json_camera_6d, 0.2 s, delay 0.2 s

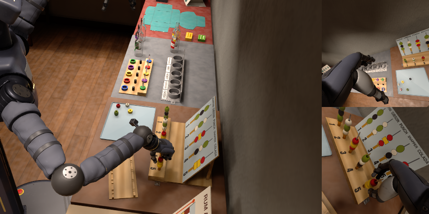R -3 213 1334, -9 76 64, 85 -28 45, 32, tips 15 24 124, 24 70 125, 6 71 125, -10 42 59, -22 40 54. L -166 -393 1272, -9 77 64, -94 15 -31, 96, tips 15 12 123, 21 -106 124, 4 -106 125, -13 -107 122, -28 -104 102. Base. Camera 1977, 9 -77 -64
{"right": {"position": [-0.003, 0.213, 1.334], "rotation": [-0.524, -0.581, 0.622, 0.847, -0.279, 0.453], "gripper": 0.032, "thumb": [0.015, 0.024, 0.124], "index": [0.024, 0.070, 0.125], "middle": [0.006, 0.071, 0.125], "ring": [-0.010, 0.042, 0.059], "little": [-0.022, 0.040, 0.054]}, "left": {"position": [-0.166, -0.393, 1.272], "rotation": [0.333, 0.625, -0.706, -0.939, 0.150, -0.310], "gripper": 0.096, "thumb": [0.015, 0.012, 0.123], "index": [0.021, -0.106, 0.124], "middle": [0.004, -0.106, 0.125], "ring": [-0.013, -0.107, 0.122], "little": [-0.028, -0.104, 0.102]}, "base": [0.000, 0.000, 0.000]}

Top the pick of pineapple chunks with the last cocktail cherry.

{"right": {"position": [-0.004, 0.165, 1.293], "rotation": [-0.525, -0.581, 0.622, 0.847, -0.280, 0.452], "gripper": 0.035, "thumb": [0.015, 0.020, 0.125], "index": [0.024, 0.074, 0.126], "middle": [0.006, 0.074, 0.126], "ring": [-0.010, 0.041, 0.064], "little": [-0.022, 0.040, 0.058]}, "left": {"position": [-0.166, -0.393, 1.272], "rotation": [0.333, 0.625, -0.706, -0.939, 0.150, -0.310], "gripper": 0.096, "thumb": [0.015, 0.012, 0.123], "index": [0.021, -0.106, 0.124], "middle": [0.004, -0.106, 0.125], "ring": [-0.013, -0.107, 0.122], "little": [-0.028, -0.104, 0.102]}, "base": [0.000, 0.000, 0.000]}
